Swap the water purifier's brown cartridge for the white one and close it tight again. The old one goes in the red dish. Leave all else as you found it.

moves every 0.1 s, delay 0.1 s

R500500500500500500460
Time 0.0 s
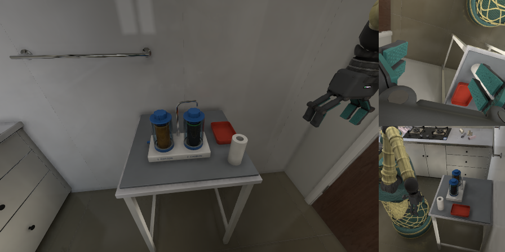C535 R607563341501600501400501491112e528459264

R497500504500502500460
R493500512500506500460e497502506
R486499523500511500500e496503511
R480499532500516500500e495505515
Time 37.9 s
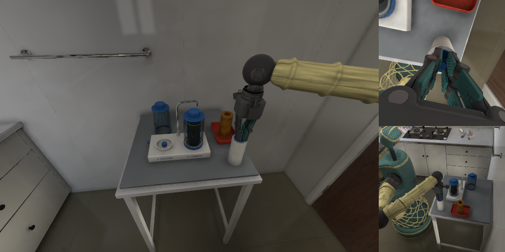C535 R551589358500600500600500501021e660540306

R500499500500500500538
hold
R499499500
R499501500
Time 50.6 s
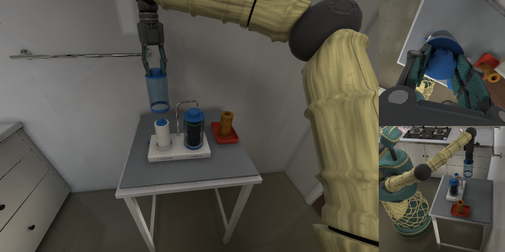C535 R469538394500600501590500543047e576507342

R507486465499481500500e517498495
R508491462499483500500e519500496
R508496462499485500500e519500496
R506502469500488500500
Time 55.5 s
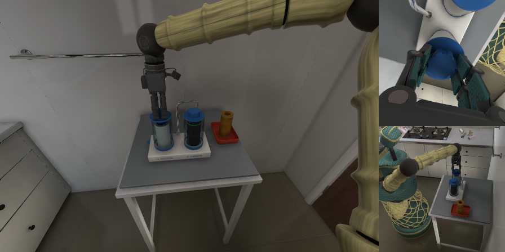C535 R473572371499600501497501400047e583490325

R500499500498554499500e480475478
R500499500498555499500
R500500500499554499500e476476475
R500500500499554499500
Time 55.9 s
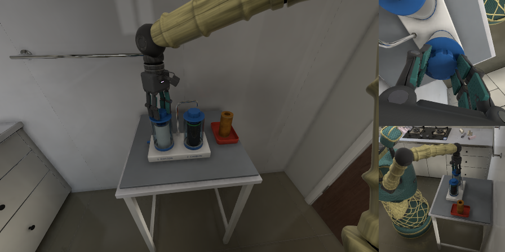C535 R474572371500600500425500434047e574479314

R500500500499554499500
R500500500499554499500e469479471
R500500500500554499500
R500500500500554499500e464482470
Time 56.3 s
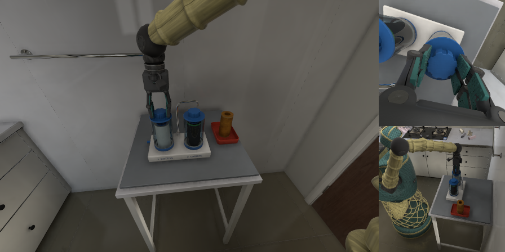C535 R474572371499600499400499510047e561469301

R500500500500554498500
R500500500500554498500
R500500500500553497500e455490469
R500500500499553497500
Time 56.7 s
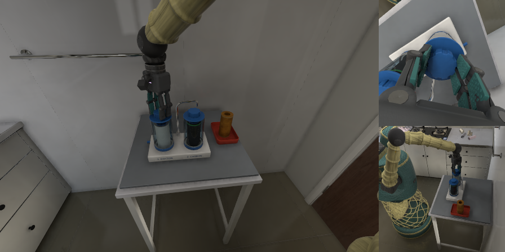C535 R474572371498600501439498579047e545463288

R500500500499554498500
R500500500498554498500e450499473
R500500500498551498500
R500500501498548498500e461504482
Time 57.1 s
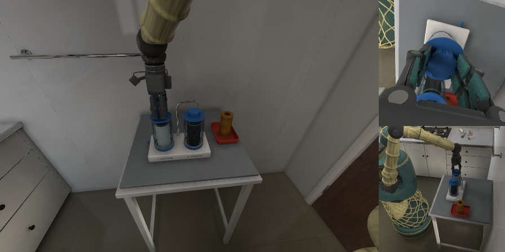C535 R474573371499600501514499599047e525462275

R500500501499541498500e484503495
R500500500499534499515e501501503
R501500500499521500500
R501500500499508500500
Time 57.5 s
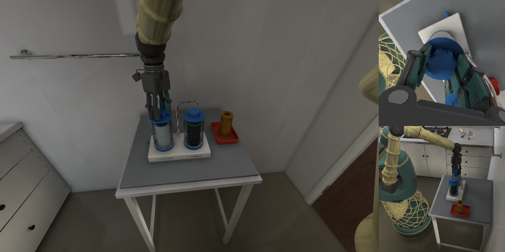C535 R473573371500600501560499580047e520463273

hold
hold
hold
hold
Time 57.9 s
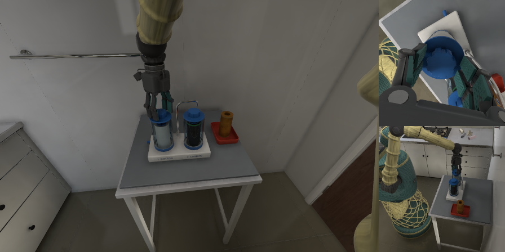C535 R474573371500600500561500579063e520463273

R499500500
hold
hold
R500500500500485501500
R500499500500468501500e530497516
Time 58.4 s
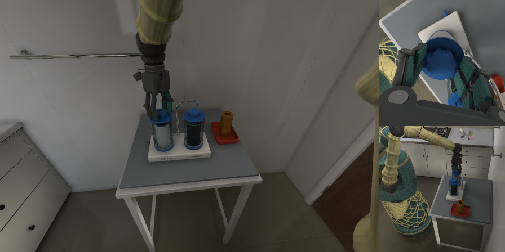C535 R474573371500600500553500585063e523463275

R501499500500457500500
R500499500501451500500e543500525
R499499499501449501500
R501499500500448501500
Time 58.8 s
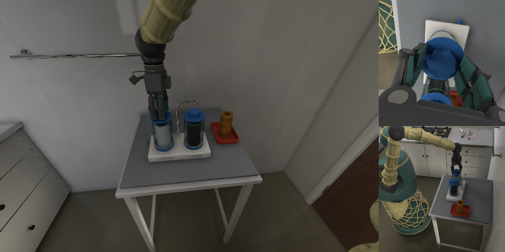C535 R474572371500600500486500599063e540463285

R501500500500448500500e542509531
R499500500500448500500
R500500500500448501500
R500500500500449501500e536517531
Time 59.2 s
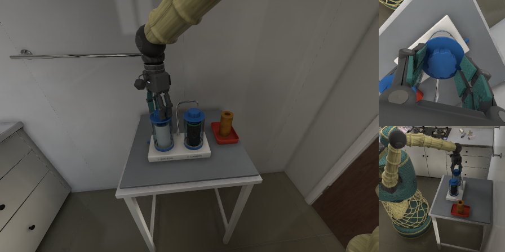C535 R474572371500600500420500559063e557467298

R500500500500449500500
R499500500500448500500e531521530
R499500500500448500500
R500500500500448500500e527524528
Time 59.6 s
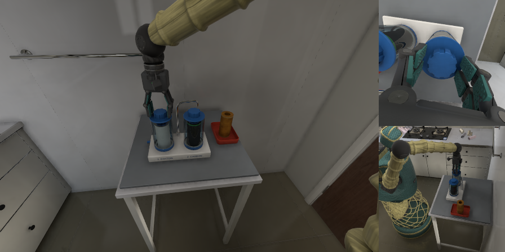C535 R474572371500600500400500495063e568474308

R500500500500448501500
R500500500500449501500e523525526
R500500499500449500500
R500501499500448500500e517526524
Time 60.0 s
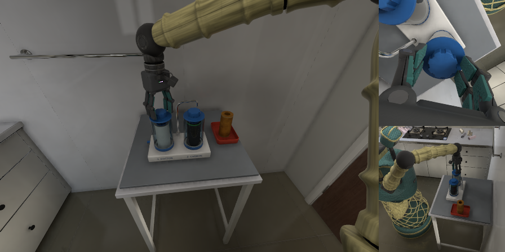C535 R474572371500600500440500420063e580487322

R500501500500448500500
R500500501500448500500e514526522
R499499500500448501500
R499500499500448501500e511526520
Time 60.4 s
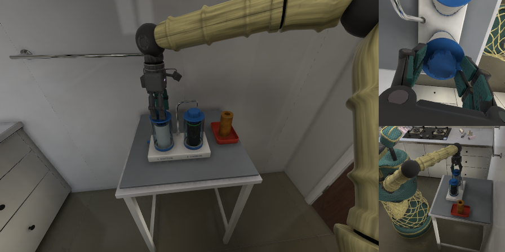C535 R474572371500600500515500401063e587498332

R500501500500449500500
R500501500500449500500e508525517
R500500499500448500500
R500500500500448500500e506524516
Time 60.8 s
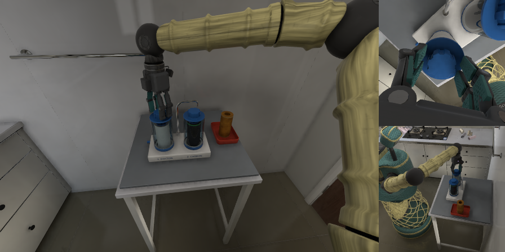C535 R474572371500600500580500440063e590508339

R500500500500448501500
R500501500500448501500e504524514
R500500500500448500500
R500500500500448500500e501522513
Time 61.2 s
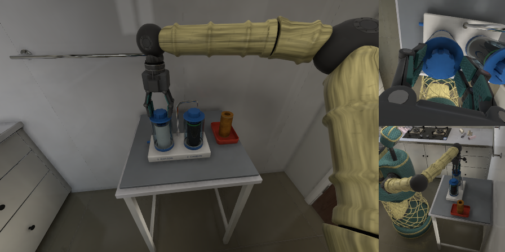C535 R474572371500600500599500514063e592518345

R499501499500448500500
R500502500500449501500e501522511
R500501500500456501500
R500501500500465500500e500515507
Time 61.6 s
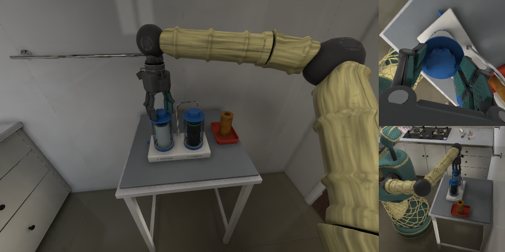C535 R474572371500600500564501577063e592527350

R499500499501480500500
hold
hold
R500500500499501500477
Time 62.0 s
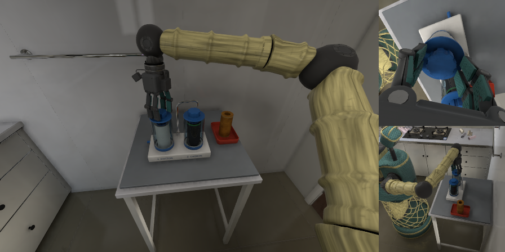C535 R474573371500600500549500587063e592529351

hold
R500500500500500500500
hold
hold
hold
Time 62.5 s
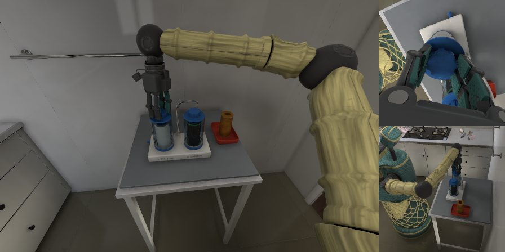C535 R474573371499600499549501587048e592529351

R501500501501514499500
R501500501500529499500e500489495
R501500501500542499500
R501500501500550499500e499480490
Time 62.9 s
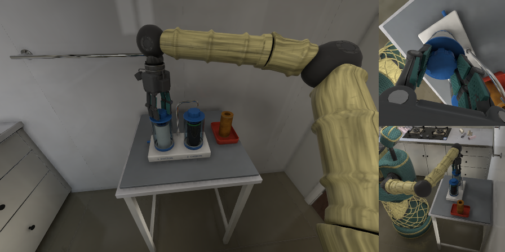C535 R474573371499600499578501563048e592525349

R501500501500553499500
R501500501500554499500e497478488
R501500501500554498500
R501500501500554498500e495477487
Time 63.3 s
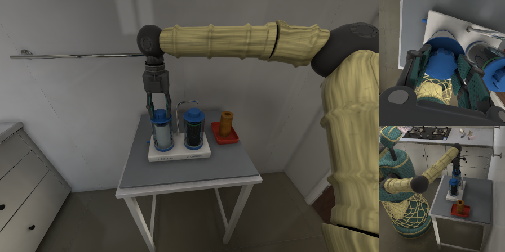C535 R473573371499600500599501489048e592516344

R501500501500554498500
R501500501500554498500e492475485
R501501501499554497500
R501501501499554498500e489474484
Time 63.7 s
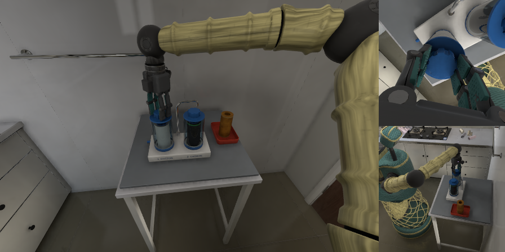C535 R473573371498600501561501421048e590506338

R501501501499554498500
R501501500498554498500e487475482
R501501500498554498500
R501501500498554499500e485475481
